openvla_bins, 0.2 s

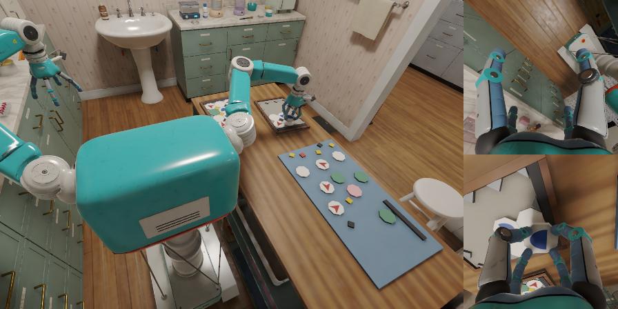R 304 -203 1144, -6 68 73, -71 48 -52, 43, tips 0 -27 123, 29 0 123, 0 30 123, -30 0 123. L -659 -235 833, -6 68 73, 91 -27 32, 126, tips 0 73 123, 73 0 123, 0 -73 123, -73 0 123. Base. Camera 768, 6 -67 -74

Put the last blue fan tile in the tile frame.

120 103 154 128 114 113 58 128 128 128 128 128 128 128 128 128 128 128 128 128 128 128 128 128 128 255 128 128 128 128 128 128 128 128 128 128 128 128 128 128 128
